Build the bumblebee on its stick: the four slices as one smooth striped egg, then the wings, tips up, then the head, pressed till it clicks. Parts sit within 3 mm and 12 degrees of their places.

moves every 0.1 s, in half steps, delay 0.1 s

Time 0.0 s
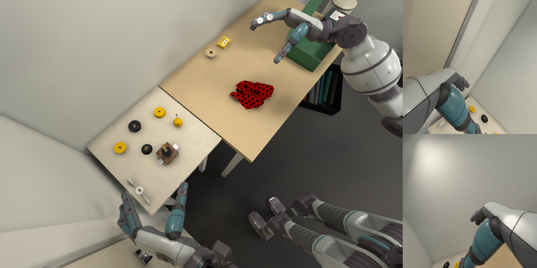C568 R557617382417539460448475582119t521486652i530630654m506630655e702659330 L473623259479550584597503522119t521513652i530370654m506370654e579670160

hold
L506508501
L515518503
L528536508
L541556512498502498500e556490467
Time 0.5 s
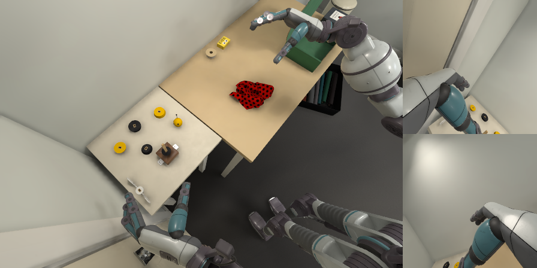C568 R557617382417539460448475582119t521486652i530630654m506630655e702659330 L475625259479550584597503523119t521513652i530370654m506370654e582670160

L553572511495504497500e548462418
L561580507495506497500e549452406
L564586505497506497500e554452417
L566588502497506497500e551450424
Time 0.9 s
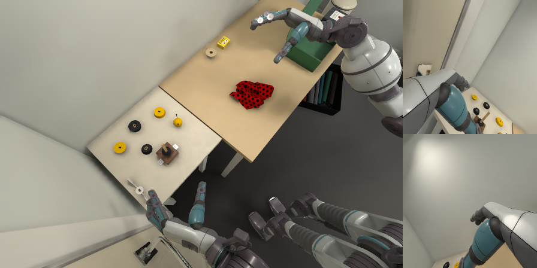C568 R557617382417539460448475582119t521486652i530630654m506630655e702658330 L486641262482553583598503520119t521514652i530370654m506370654e594665148

L567586500495508497500e545448431
L567586498495508497500e542450438
L566586494495506497500e529448443
L565588490495506495500e529452447
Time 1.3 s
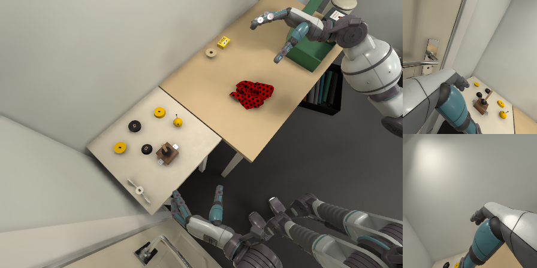C568 R557617382417539460448475582119t521486652i530630654m506630655e702658330 L501660262487556582599502515119t521514652i530370654m506370654e605655134

L565586486495506497500e524452452
L565584486495506497500e531460463
L564586484495506497500e530464469
L564584482495506497500e537472484
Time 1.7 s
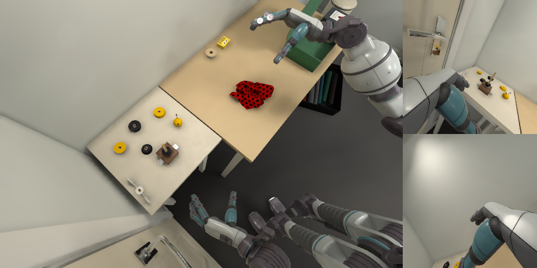C568 R557617382417539460448475582119t521486652i530630654m506630655e702659330 L515679259491559580599500511119t521514652i530370654m506370654e612645125

L565584478495506497500
L564584476495506497500
L566584476495506497500
L564582476495506497500
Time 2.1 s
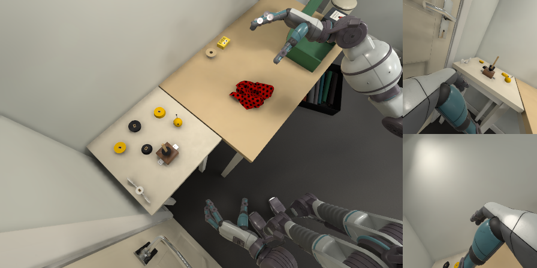C568 R557618382417539460448475582119t521486652i530630654m506630655e702658330 L529697255495562579600499507119t521514652i530370654m506370654e624640123

L560580475493506497500
L554572474495506497500
L545558480
L532540485498502498500
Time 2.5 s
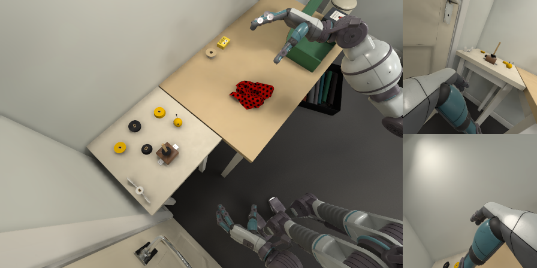C568 R557617382417539460448475582119t521486652i530630654m506630655e702658330 L542714249500564577600497503119t521514652i530370654m506370654e635637125

L517522492
hold
L500502500
hold
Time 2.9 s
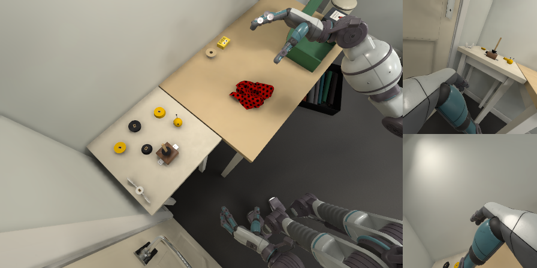C568 R557617382417539460448475582119t521486652i530630654m506630655e702658330 L545718248500565576600497502119t521514652i530370654m506370654e639637126

hold
B503502503
B510508509
L498500500 B520516518
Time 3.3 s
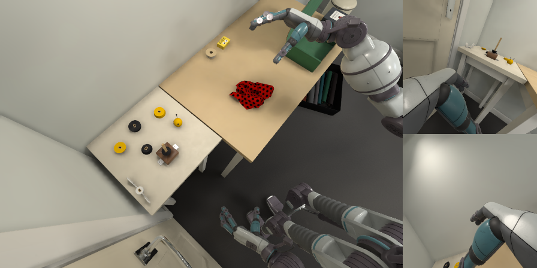C568 R556617382417539459448475582119t521486652i530630654m506630655e701658330 L545718248500565576600497503119t521514652i530370654m506370654e639637126

B529524526
B536530533
B539534536
B539534536
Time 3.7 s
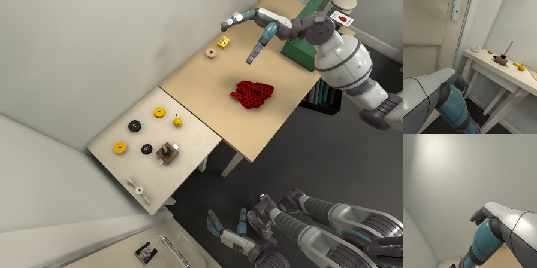C568 R528617380421539453441475577119t521486652i530630654m506630655e681658339 L528718245493565576599497511119t521514652i530370654m506370654e633637131

B537531534
B531526529
B524520522
B515512514
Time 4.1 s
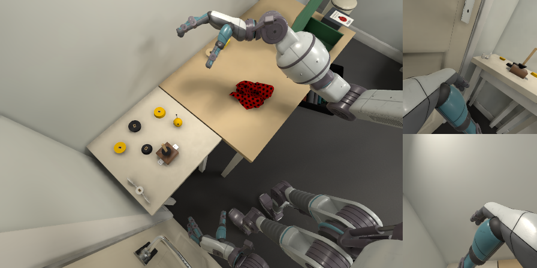C568 R495618374426540445434475571119t521486652i530630654m506630655e650658348 L508718240487565575598496520119t521514652i530370654m506370654e623637137

hold
hold
hold
hold
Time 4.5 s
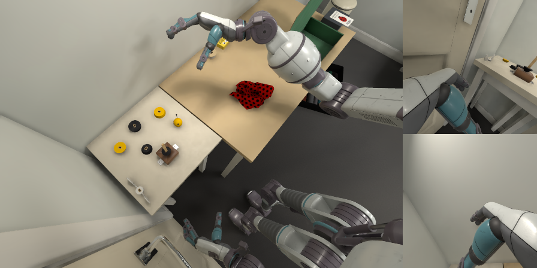C568 R491617373427539444433475570119t521486652i530630654m506630655e642658350 L505718239485565575597497522119t521514652i530370654m506370654e620637138

hold
hold
hold
hold
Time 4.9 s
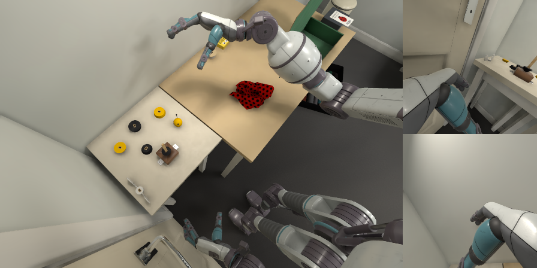C568 R490618373427539444433475570119t521486652i530630654m506630655e643658350 L505718239485565575597497522119t521514652i530370654m506370654e621637138

hold
Ri499500500m500497500
Ri497500500m500476497
Ri494500499m501442479
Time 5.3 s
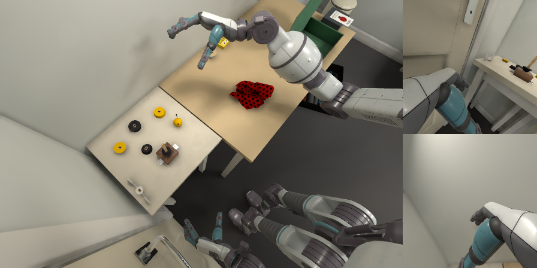C568 R491617373427539444433475570119t521486652i529630654m506628654e643658350 L505718239485565575597497522119t521514652i530370654m506370654e621637138

Ri493500499m502433450
Rm502454446
Rm502483462
hold
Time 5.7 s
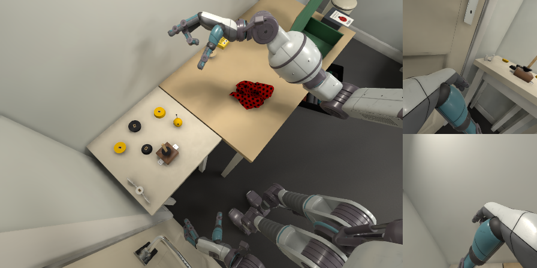C568 R491617373427539444433475570086t521486652i522629653m508556602e643658350 L505718239485565575597497522119t521514652i530370654m506370654e621637138

hold
hold
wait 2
R491508494t500502501i500490502
R480518484502500498500t500506501i500487502
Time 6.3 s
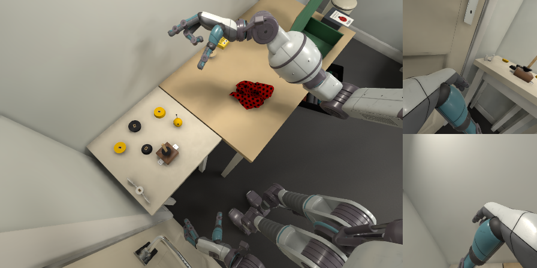C568 R490617373427539444433475570085t521486652i522629653m509555594e643658350 L505718239485565575597497522119t521514652i530370654m506370654e621637138

R465530471503504493500t500509501i500486501
R453538463506506491500t500511501i500489500
R441550453507506486500t500511501i500494500
R434554449509508484500i500494500
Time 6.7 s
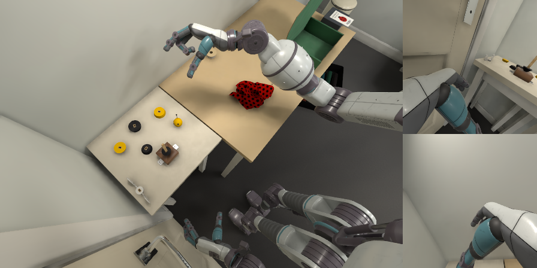C568 R482625367428545447434476571065t522498655i522611654m509555593e637661347 L505718239485565575597497522119t521514652i530370654m506370654e621637138

R431556445510510481500t500504498i500495500
R431556445510510481500t500506499
R431556447510510479500t500501500
R431556447508510480500t500507500i500491500m500500498e445496489
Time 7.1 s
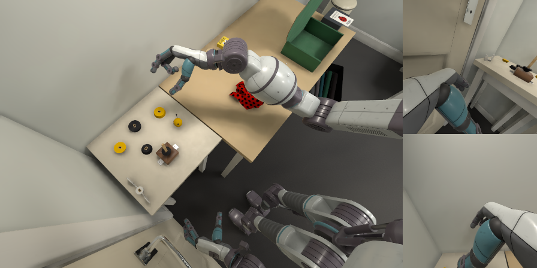C568 R468638355431557455435481574054t522505653i522606654m509555593e624665338 L505718239485565575597497522119t521514652i530370654m506370654e621637138

R431556445508510480500t500502500i499500500m500500499e457476528
R434558449508508480500t500504500e458464544
R434558449508508480500m500500501e446464536
R432558449506510480500e433476504
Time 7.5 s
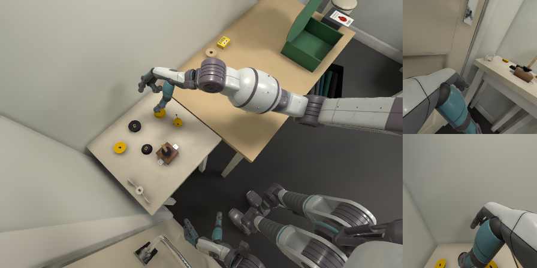C568 R453650344438569463438486577051t522509653i521605654m509555592e613661340 L505718239485565575597497522119t521514652i530370654m506370654e621637138

R431558447506510480500e422490472
R429556446506508480500
R431556445506508480500
R431556447506510480500
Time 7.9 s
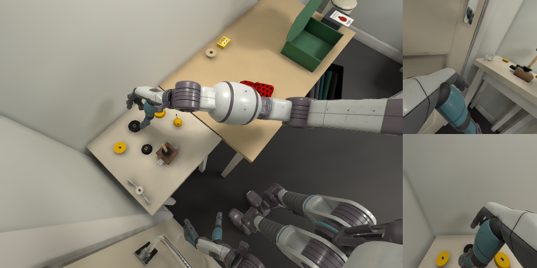C568 R439663333447579470441491580050t522509653i521606654m509555593e597658336 L505718239485565575597497522119t521514652i530370654m506370654e621637138

R431558447506510480500e415470465
R429558446506508480500e412446500
R432556451504508481500e410428519
R441560455502508481500e413426514
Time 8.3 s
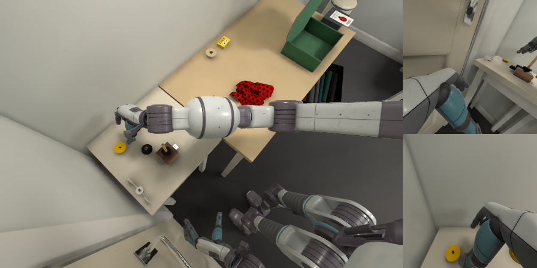C568 R424676321457587476445496584050t522509653i521606654m509555593e579651330 L505718239485565575597497522119t521514652i530370654m506370654e621637138

R452552465503508483500e424430506
R464546473501506487500e436440499
R478538482500502492500e458454503
R488530490e475468507
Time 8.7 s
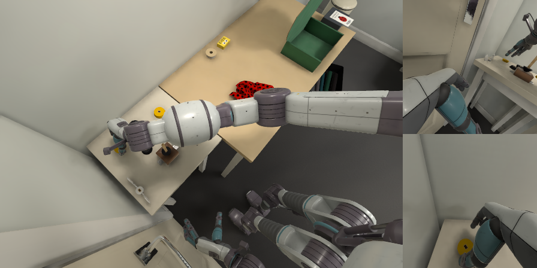C568 R415688314465591479449500586050t522509653i521606654m509555593e562637331 L505718239485565575597497522119t521514652i530370654m506370654e621637138

R496520499500500498500e486478511
R500510500e494486509
R500502502e497492507
R500502500500500500500e500498502
